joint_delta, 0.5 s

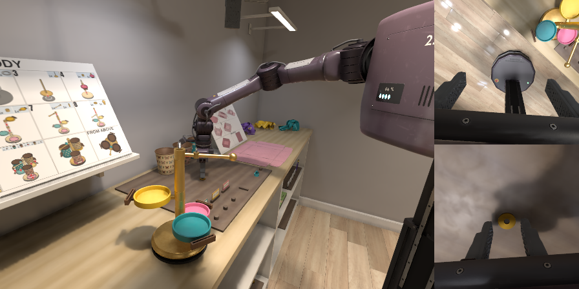R joints 77 57 -108 59 -62 8 -80, 499 -496 38, -1 0 -100, -9 -100 0, 38. L joints 154 7 -138 79 -79 67 140, 499 117 521, 0 0 -100, 0 -100 0, 110. Torso joints 840. Base. Camera 557 398 443, -12 -95 -29, -99 12 4

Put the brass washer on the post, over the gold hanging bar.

R474481498470524508497500 L500499500499500501500500 B500500500
